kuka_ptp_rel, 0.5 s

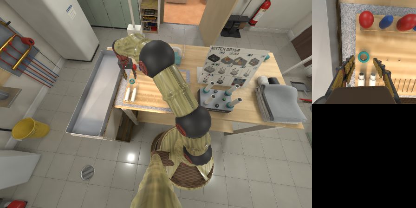R joints -40 32 21 70 0 57 38, 565 445 77, 0 -1 -100, 4 -100 1, 63. Torso joints 216. Base. Camera 36 203 795, 38 2 -92, 6 -100 1

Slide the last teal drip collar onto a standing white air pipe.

PTP_REL {A1 -0.03, A2 0.81, A3 0.18, A4 -0.38, A5 0.33, A6 -0.49, A7 -0.65}
